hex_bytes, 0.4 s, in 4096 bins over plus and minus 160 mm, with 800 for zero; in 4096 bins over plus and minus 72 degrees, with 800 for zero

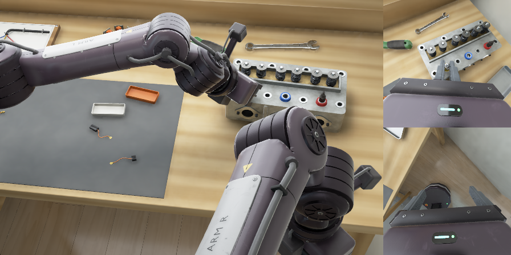R 121 709 302, 0 100 0, 60 0 -80, 110. L 82 790 706, 47 74 48, 72 -1 -69, 11. Camera 875, -4 79 61, 100 4 0

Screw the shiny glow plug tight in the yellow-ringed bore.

7FF7F77FF8008007FF0008037EF80267C7FA9A8FFF
